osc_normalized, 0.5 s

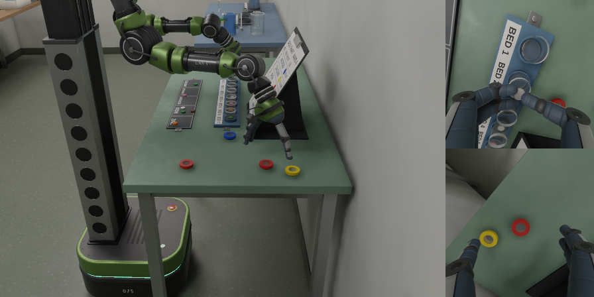R 574 -420 72, 0 0 -100, -77 64 0, 126, tips 0 -75 145, 12 73 147, -12 73 147. L 454 212 63, 6 1 -100, 96 27 6, 5, tips 0 11 129, 12 -11 131, -12 -12 130. Base. Camera 500 -1462 655, -5 87 -49, 100 4 -2

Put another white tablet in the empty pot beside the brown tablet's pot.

[-0.010, -0.005, -0.082, 0.000, 0.000, 0.000, -0.57, 0.000, 0.112, -0.002, 0.000, -0.116, -0.002, 0.000, -0.119, -0.002, -0.005, 0.015, -0.033, 0.004, 0.020, 0.000, 1.00, 0.000, 0.000, 0.000, 0.000, 0.000, 0.000, 0.000, 0.000, 0.000, 0.000, 0.000, 0.000]
